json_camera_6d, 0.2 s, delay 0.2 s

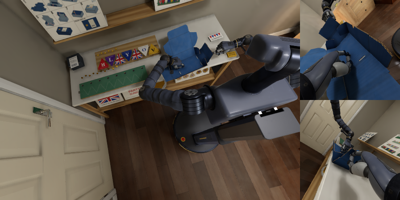R 546 -378 1109, -47 31 82, -87 -3 -49, 0, tips 33 78 94, 26 109 121, 5 40 64, -10 38 59, -22 38 55. L 231 -283 1178, 10 18 98, -94 34 3, 0, tips 32 -78 94, 28 -109 121, 6 -40 64, -10 -37 58, -22 -38 54. Base. Camera 1806, -10 -31 -94
{"right": {"position": [0.546, -0.378, 1.109], "rotation": [0.129, 0.951, -0.282, -0.871, -0.027, -0.490], "gripper": 0.000, "thumb": [0.033, 0.078, 0.094], "index": [0.026, 0.109, 0.121], "middle": [0.005, 0.040, 0.064], "ring": [-0.010, 0.038, 0.059], "little": [-0.022, 0.038, 0.055]}, "left": {"position": [0.231, -0.283, 1.178], "rotation": [0.323, 0.924, -0.206, -0.942, 0.335, 0.030], "gripper": 0.000, "thumb": [0.032, -0.078, 0.094], "index": [0.028, -0.109, 0.121], "middle": [0.006, -0.040, 0.064], "ring": [-0.010, -0.037, 0.058], "little": [-0.022, -0.038, 0.054]}, "base": [0.000, 0.000, 0.000]}

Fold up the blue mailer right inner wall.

{"right": {"position": [0.476, -0.358, 1.106], "rotation": [0.064, 0.946, -0.319, -0.873, -0.102, -0.477], "gripper": 0.000, "thumb": [0.033, 0.078, 0.094], "index": [0.028, 0.111, 0.121], "middle": [0.005, 0.040, 0.063], "ring": [-0.010, 0.038, 0.058], "little": [-0.021, 0.038, 0.055]}, "left": {"position": [0.231, -0.277, 1.186], "rotation": [0.309, 0.927, -0.211, -0.949, 0.316, -0.003], "gripper": 0.000, "thumb": [0.033, -0.078, 0.094], "index": [0.031, -0.099, 0.124], "middle": [0.006, -0.040, 0.064], "ring": [-0.010, -0.037, 0.058], "little": [-0.022, -0.038, 0.054]}, "base": [0.000, 0.000, 0.000]}
